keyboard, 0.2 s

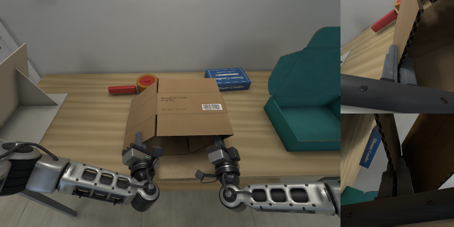R 163 477 330, -2 0 100, -67 -74 -2, 3. L -108 491 325, -20 16 97, 67 74 2, 3. Base. Head 0 49. Camera 563, 0 75 66, 100 0 0

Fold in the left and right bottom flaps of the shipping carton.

R> a2 r16 l4 x3 L> r14 l3 x3
